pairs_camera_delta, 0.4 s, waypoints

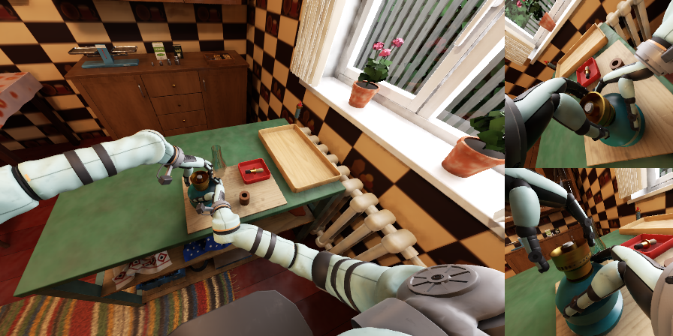R -178 75 616, -82 -9 56, 45 -71 54, 81, tips 12 -14 102, 18 89 104, 3 91 105. L -181 37 576, -7 68 73, -80 40 -45, 67, tips 12 1 104, 18 -79 105, 3 -79 105. Base. Camera 1328, 5 -67 -74

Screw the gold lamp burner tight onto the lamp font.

R: position x=+0 y=+4 z=+6 rotation rx=-0.4 ry=+0.7 rz=-0.7 grip=-4 thumb thumb_x=-17 thumb_y=+33 thumb_z=+2 index index_x=+0 index_y=-1 index_z=+0 middle middle_x=-1 middle_y=-35 middle_z=-2 | L: position x=+0 y=+0 z=+1 rotation rx=+3.3 ry=-32.2 rz=-35.8 grip=+1 thumb thumb_x=+1 thumb_y=+0 thumb_z=+0 index index_x=+0 index_y=+0 index_z=+0 middle middle_x=+1 middle_y=+0 middle_z=+0 | base forward=+0 left=+0 turn_left=+0.0
